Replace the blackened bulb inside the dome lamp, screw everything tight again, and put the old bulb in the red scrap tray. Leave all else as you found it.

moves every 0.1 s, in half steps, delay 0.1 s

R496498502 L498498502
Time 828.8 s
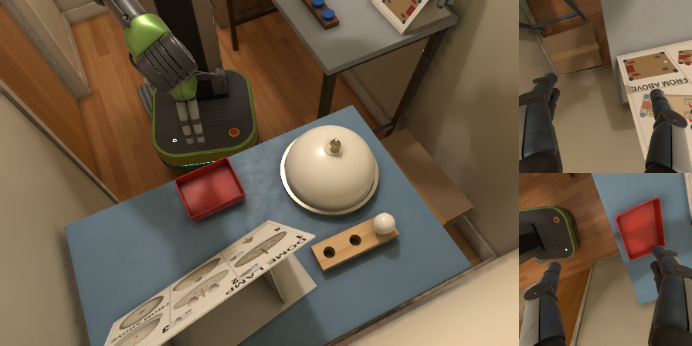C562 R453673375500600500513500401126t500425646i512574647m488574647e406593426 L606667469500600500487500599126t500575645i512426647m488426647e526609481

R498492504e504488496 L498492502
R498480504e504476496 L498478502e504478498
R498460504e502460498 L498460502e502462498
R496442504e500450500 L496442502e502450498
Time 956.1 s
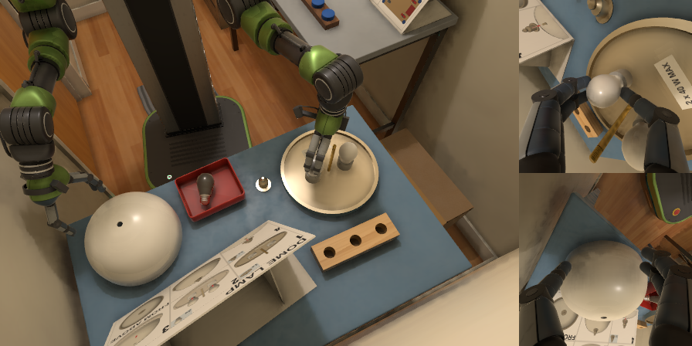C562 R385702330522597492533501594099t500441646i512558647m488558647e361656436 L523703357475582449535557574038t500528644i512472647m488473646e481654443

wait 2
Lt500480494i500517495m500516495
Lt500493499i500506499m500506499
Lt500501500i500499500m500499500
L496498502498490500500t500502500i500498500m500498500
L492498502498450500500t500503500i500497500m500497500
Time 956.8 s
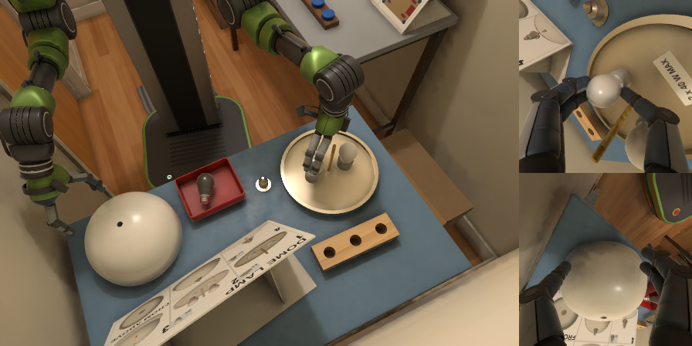C562 R385702331522597492533501594099t500441646i512558647m488558647e361656436 L523703357473582450539557573041t500529645i512471647m488472647e481654443

L488498504500406500500t500504500i500496500m500496500
L486498505500370500500t500505501i500495500m500495500
L486498503500352500500t500505501i500497500
L486498501498344500500t500502501m500498500
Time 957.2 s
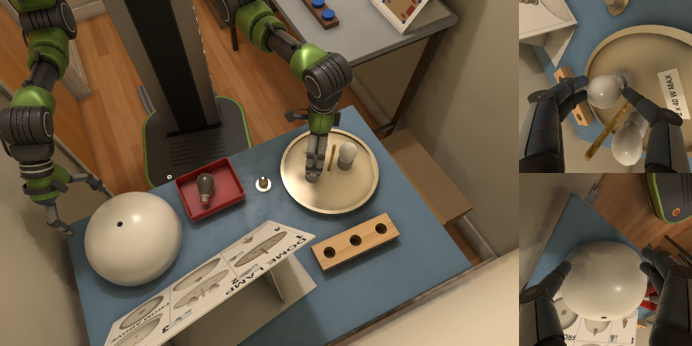C562 R385702331522597491533501594099t500441646i512558647m488558647e361656436 L522703357495582443508557582049t500533645i512467647m488468647e477655447

L490496498498342500500
L490498498500340502500
L492498494500340502500
L492500494500340502500
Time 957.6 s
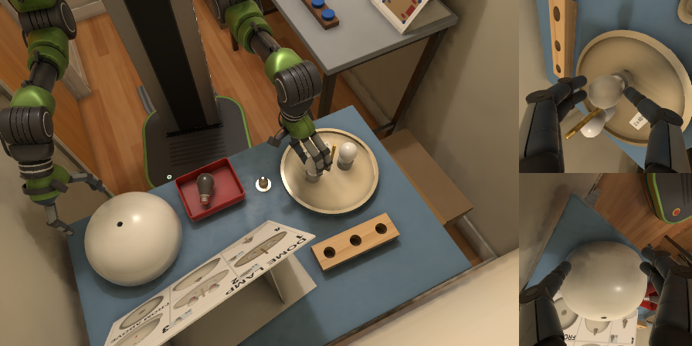C562 R385702331522597491533501594099t500441646i512558647m488558647e361656436 L521702357540582458444558559053t500536646i512466647m488466647e474655448

L494498492498340500500
L496498492498340500500
L498498490498340500500
L502498490498340502500
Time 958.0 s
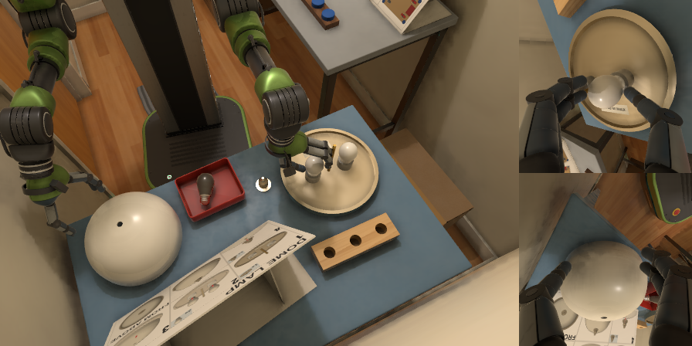C562 R385702330522597491533501594099t500441646i512558647m488558647e361656436 L521702356558582504419558495053t500536646i512466647m488466647e477653437

L504498492498340502500
L508498494500342502500
L508498496500350500500
L506498496500390500500
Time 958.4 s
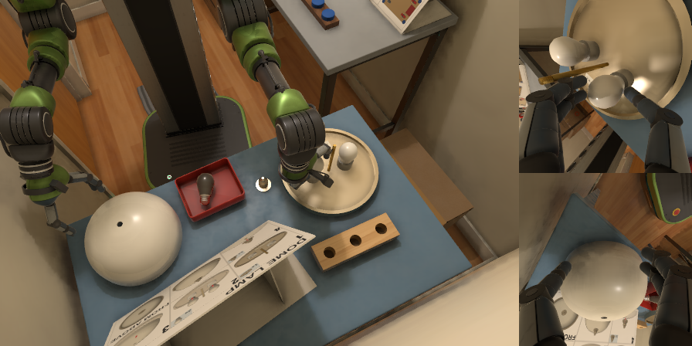C562 R385702330522597492533501594099t500441646i512558647m488558647e361656436 L522703356534582547452558434053t500536646i512466647m488466647e482648423

L502498498498436500500
hold
hold
hold
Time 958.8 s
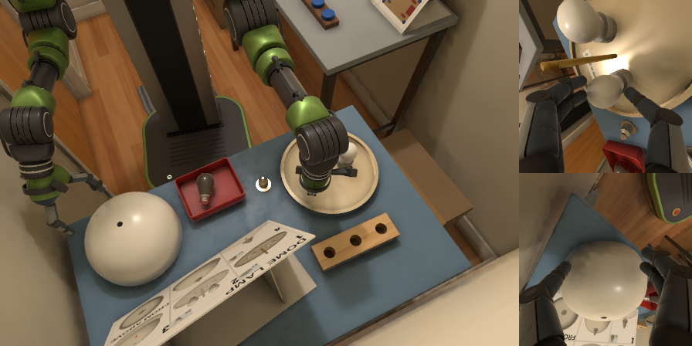C562 R385702331522597491533501594099t500441646i512558647m488558647e361656436 L522703355508582557488557419053t500536646i512466647m488466647e487644418

hold
Lt500496500i500505500m500504500
Lt500492500i500507500m500507500
Lt500496499i500504499m500503499
Lt500497500i500503500m500503500
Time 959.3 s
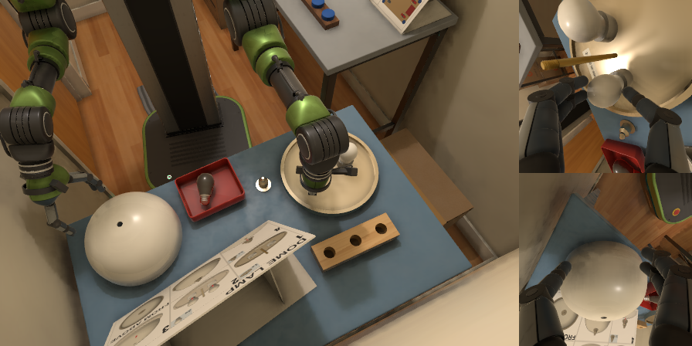C562 R385702331522597492533501594099t500441646i512558647m488558647e361656436 L522703355508582557488557419047t500532646i512469647m488468647e487645418

Lt500500499i500501500m500505500
hold
L498498502500508500500t500499500m500501500
L494498504500546500500t500495499i500503499m500501499
L490498504500592500500t500491499i500506499m500503499
L488500508500628500500t500490498i500507498m500506498
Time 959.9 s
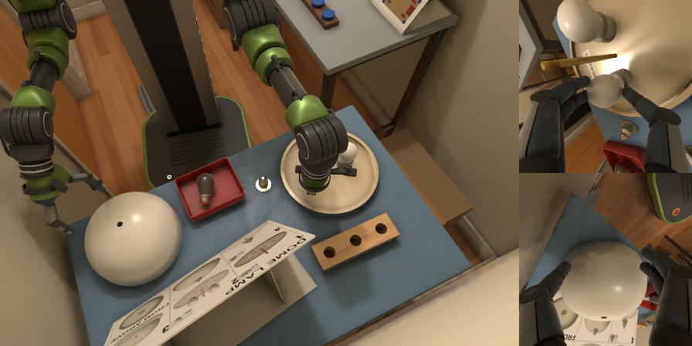C562 R385702331522597491533501594099t500441646i512558647m488558647e361656436 L522702355511582556483557420043t500532645i512471647m488472647e486645419

L488500510500646500500
L490500512500652500500t500491498i500507499m500506499
L493498514500654500500
L495498514500654500500
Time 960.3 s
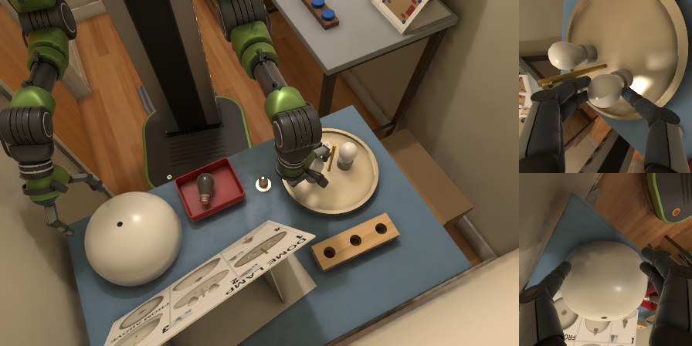C562 R385702330522597492533501594099t500441646i512558647m488558647e361656436 L521703356546582534434557451041t500530645i512472646m488473646e480650428

L497498514502654500500
L501500514502654498500
L503498514500654498500
L504498512500654498500
